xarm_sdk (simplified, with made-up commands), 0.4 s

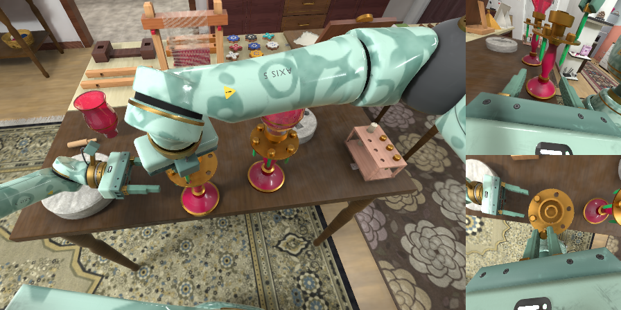R 367 134 245, 28 18 -94, 56 -83 1, 16. L 410 235 110, 16 -98 -11, -99 -17 0, 66. Base. Camera 136 9 599, 59 7 -80, 12 -99 0
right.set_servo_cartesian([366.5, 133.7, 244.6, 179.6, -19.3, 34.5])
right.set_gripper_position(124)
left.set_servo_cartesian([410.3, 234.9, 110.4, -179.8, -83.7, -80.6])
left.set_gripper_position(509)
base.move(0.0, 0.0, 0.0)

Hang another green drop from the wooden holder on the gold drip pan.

right.set_servo_cartesian([366.5, 133.9, 199.0, 179.6, -19.3, 34.6])
right.set_gripper_position(1)
left.set_servo_cartesian([410.1, 234.9, 110.4, -179.8, -83.7, -80.7])
base.move(0.1, 0.1, 0.0)
